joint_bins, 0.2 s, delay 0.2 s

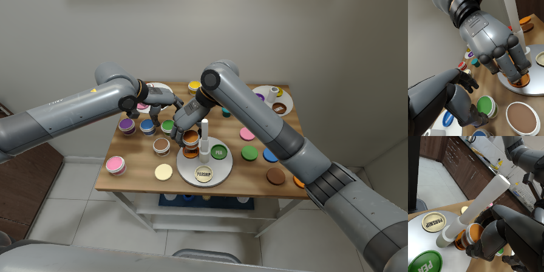R joints 42 14 -40 95 73 -93 -54, 466 82 78, -1 0 -100, -49 87 0, 40, tips 17 17 124, 26 75 125, 6 72 125, -14 43 56. L joints 31 67 -43 118 70 -50 -3, 540 168 79, 1 -1 -100, -61 80 -2, 61, tips 17 -8 124, 27 -86 125, 6 -86 125, -13 -41 66. Torso joints 696. Base. Head 5 55. Camera 122 8 590, 57 5 -82, 9 -100 0

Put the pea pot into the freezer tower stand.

128 128 128 128 128 128 128 66 128 128 128 128 128 128 128 128 128 128 128 128 128 128 128 128 128 128 128 163 128 128 128 128 128 128 128 128 128 128 128 128 128 128 128 128 128 128
